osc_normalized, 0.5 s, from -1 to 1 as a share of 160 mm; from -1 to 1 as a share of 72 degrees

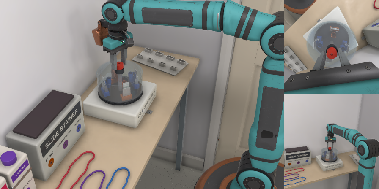R 629 -129 201, 0 0 -100, 56 83 0, 39. Camera 343 1014 943, 14 -79 -60, -99 -17 0

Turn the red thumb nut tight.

[0.000, 0.002, 0.001, -0.002, 0.003, 0.777, 0.29]
